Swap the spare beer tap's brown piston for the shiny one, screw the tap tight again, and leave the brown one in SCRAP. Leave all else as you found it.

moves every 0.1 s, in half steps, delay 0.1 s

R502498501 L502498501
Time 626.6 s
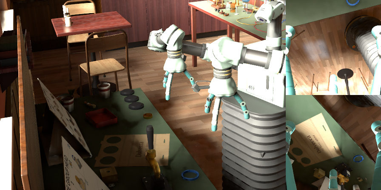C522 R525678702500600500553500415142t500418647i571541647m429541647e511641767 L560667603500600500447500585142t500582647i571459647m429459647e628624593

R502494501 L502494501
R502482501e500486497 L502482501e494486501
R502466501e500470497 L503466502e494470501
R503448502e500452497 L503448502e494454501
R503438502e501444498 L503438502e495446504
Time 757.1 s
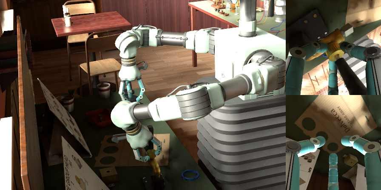C522 R478680689500600500527500404036t500474646i522513647m478513646e492632757 L495707619532587539461475589028t500523646i516491645m479487647e533633560

L499496504500532500500t500482492i482511489m523514487
L500494503500532500500t500480490i480513487m526515484
L502494501500522500500t500478488i478516484m530517480
Lt500477488i479517484m532517479
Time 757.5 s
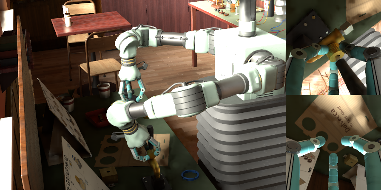C522 R478680689500600500527500404036t500474646i522513647m478513646e492632757 L495707620538587532478475594026t500522645i512489644m478489647e529632566

Lt500478489i480518485m532516479
hold
Li481519485
L504494501501504498500
L502494501501514498500
L503494502501530498500
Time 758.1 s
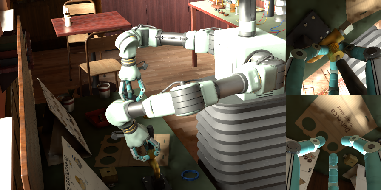C522 R478680689500600500527500404036t500474646i522513647m478513646e492631757 L495707620539587531479475595026t500522645i512489644m478489647e529632566

L501494506500550500500i482520485
L501494506500564500500
L501494506500562500500t499479489i484522486m533513479
L501494506500548500500
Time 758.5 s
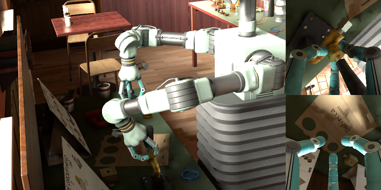C522 R478680689500600500527500404036t500474646i522513647m478513646e492631757 L495707620546587519507475597026t500521645i510487644m477491647e523630576

L503494502500528500500t499480490i489525487m534510480
Lt499480490i490527487
Lt499481491i491529487m536509480
Lt499481491i492529487m536508480
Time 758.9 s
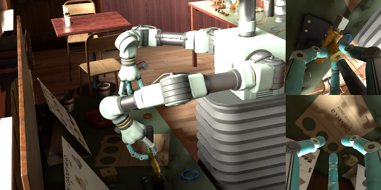C522 R478680689500600500527500404036t500474646i522513647m478513646e492631757 L494707620549587512521475595026t500521645i508485644m476492647e522629579

Lt499481491i492530487m536508479
L504494501502508501500t499481491i493530487m536507480
L503494502502524501500t498481491i494530487
L504494505503540500500t498481491i494530487m536506480
L505494503501536498500t498482491i491524488
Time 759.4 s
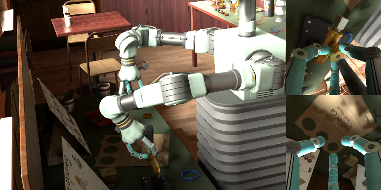C522 R478680689500600500527500404036t500474646i522513647m478513646e492631757 L494707621549587507530475592025t500520645i514496644m475490648e521628581

Lt498484492i489516490
L502494494500510500500t498488494i486507492m536507480
L497496490500506503500t498490496i496490503m532509482
Lt498494498i488490498m529509484
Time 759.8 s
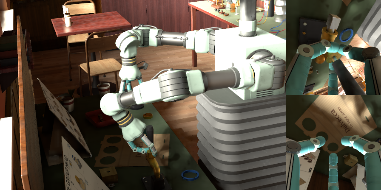C522 R479679690500600500527500404036t500474646i522513647m478513646e492631757 L496707622551586503538474589022t500516643i511510639m478486647e520628583

Lt498495498i489491497m528508485
L494498491499506502500t499497499i492490499m525507487
L494498491499522502500t499498500i493488501m523506489
L495498494499538502500t499499500i494488501m522506490
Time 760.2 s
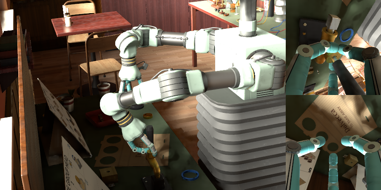C522 R478680690500600500527500404036t500474646i522513647m478513646e492632757 L496707622551586503539474588023t500517644i511509639m477486648e520628583

L495498494499534502500t499499499
L495498494499520502500t499498499i494487501m520506491
Lt499498499i494488501m517509492
Lt499495498i491490499m522512488
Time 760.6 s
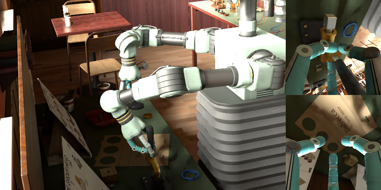C522 R478680690500600500527500404036t500474646i522513647m478513646e492632757 L495707622551586495553474581024t500519645i512508639m479483647e518626588

Lt499494497i489491498m523513487
L497500493499504502500t499493497i488491497
L497500493499514502500t499493497m523513487
L498500496499528502500t499493497i487491497
L500498497499548502500t499493497i487491497
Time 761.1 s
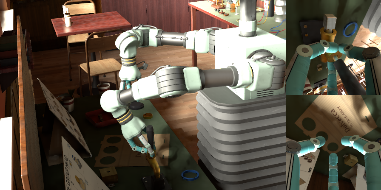C522 R478680689500600500527500404036t500474646i522513647m478513646e492632757 L495707622550586492557474578023t500519645i511508638m479484647e518626589

L500498500500562503500t499493497
L500498500499560502500t499493497i486491496
L501500498499548502500t499492497i485492495m526512486
L501500496499528502500t499492497i484494495m529511485
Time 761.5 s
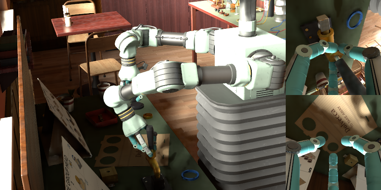C522 R478680690500600500527500404036t500474646i522513647m478513646e492632757 L495707623544587477579474556024t500519645i511506638m475487648e516623595

Lt499491496i484495494m531510483
Lt499492497m532509483
Lt499493497i485496495m532508483
Lt499493497
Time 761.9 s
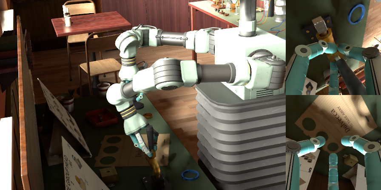C522 R478680690500600500527500404036t500474646i522513647m478513646e492632757 L495707623542587474583474549024t500518645i511505638m474487648e516622595

Lt499495498i491500496m523510489
Lt500498499i497498499m502505500
Lt500500499i501499500m490505503
Lt500501500i502498501m489503503
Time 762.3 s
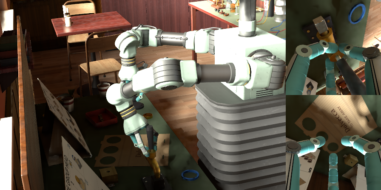C522 R478680690500600500527500404036t500474646i522513647m478513646e492632757 L495707623542587474583474549022t500520645i511507638m484482645e516622596

Lt500502500i504497501m489502502
Lt500503500i504496501m492499501
Lt500513500i517484505m490496499
Lt500523500i528476506m488493499
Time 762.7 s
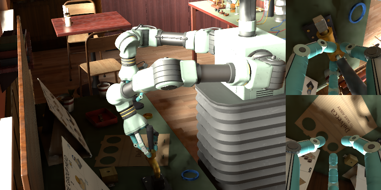C522 R478680689500600500527500404036t500474646i522513647m478513646e492631757 L495707622542587473584475549031t500523646i514505639m472484648e516622596

Lt500519501i525474506m492495499
Lt500509501i512486503m497497499
Li501495501
Lt500499500
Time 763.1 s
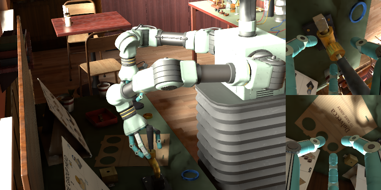C522 R478680689500600500527500404036t500474646i522513647m478513646e492632757 L495707622542587473584475549072t500544646i539479646m462479647e516622596

hold
Li499500500
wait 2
L504496498
L504490498
L504482498
L503464500
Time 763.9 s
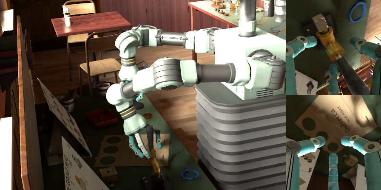C522 R478680690500600500527500404036t500474646i522513647m478513646e492632757 L495706622542587473584475549070t500543646i537479646m463478646e516622596

L500446500500498500500
L488420499500488500500
L478400499500476500500
L467386498500466500500
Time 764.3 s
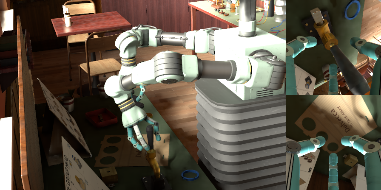C522 R478680689500600500527500404036t500474646i522513647m478513646e492632757 L493694622543587476581475554070t500543646i537479646m463478646e518614596

L463382501500460500500
L460380498500456500500
L461384499500456500500
L468404500500464500500e497484535
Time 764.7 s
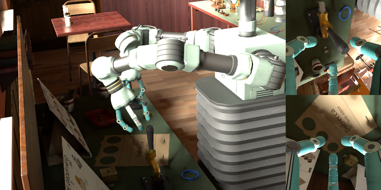C522 R478680689500600500527500404036t500474646i522513647m478513646e492632757 L486676622548587486567475570070t500543646i537479646m463478646e519607599

L480430501500476500500
L491462499500486500500
hold
hold
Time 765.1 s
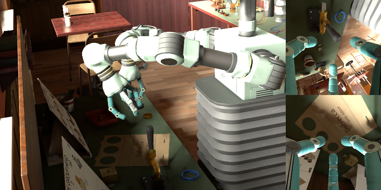C522 R478680690500600500527500404036t500474646i522513647m478513646e492631757 L482664623549587493555475579070t500543646i537479646m463478646e520603603

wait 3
L507500497
L508502496
hold
hold
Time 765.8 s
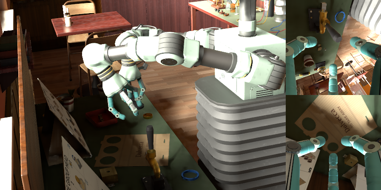C522 R478680690500600500527500404036t500474646i522513647m478513646e492631757 L482665623549587493555475579070t500543646i537479646m463478646e520603603

hold
hold
hold
hold
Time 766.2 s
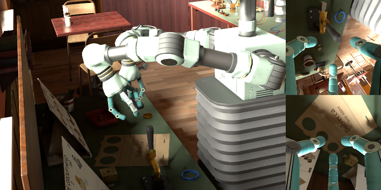C522 R478680689500600500527500404036t500474646i522513647m478513646e492631757 L482665623549587493555475579070t500543646i537479646m463478646e520603603

hold
hold
hold
hold
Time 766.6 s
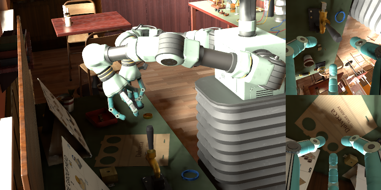C522 R478680689500600500527500404036t500474646i522513647m478513646e492631757 L482665623549587493555475579070t500543646i537479646m463478646e520603603

done
